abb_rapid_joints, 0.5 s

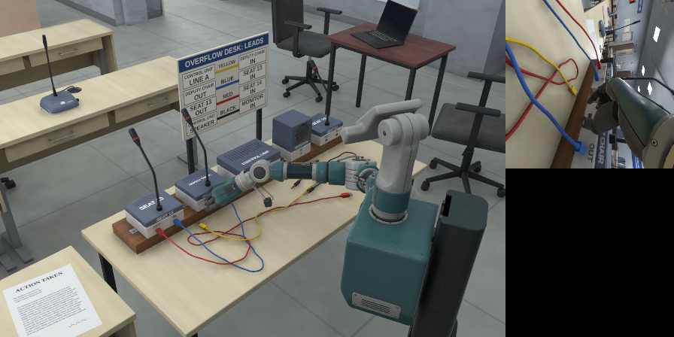R joints 39 58 -45 81 90 -32 -79, 659 -322 65, 62 -18 -77, 39 92 10, 18, tips 15 24 124, 15 70 126, 7 43 74, -10 40 66, -21 39 59. Torso joints 651. Base. Camera -28 891 1128, 34 -77 -55, -91 -41 0
MoveAbsJ [39.3,57.8,-45.3,81.3,89.7,-32.0,-78.8], vmax, fine, tool0;
g_MoveTo 17.9;
Set_thumb [14.7,24.0,124.1];
Set_index [15.0,70.4,126.0];
Set_middle [6.5,43.4,74.3];
Set_ring [-10.1,40.2,65.8];
Set_little [-21.2,39.0,59.2];
Set_torso [650.8];
Set_base [0.0,0.0,0.0];

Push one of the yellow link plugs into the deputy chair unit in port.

MoveAbsJ [43.9,56.2,-48.5,79.9,82.7,-37.4,-73.6], vmax, fine, tool0;
g_MoveTo 17.8;
Set_thumb [14.6,24.2,124.1];
Set_index [14.8,71.1,126.1];
Set_middle [6.5,43.4,74.4];
Set_ring [-10.2,40.2,65.9];
Set_little [-20.9,39.0,59.2];
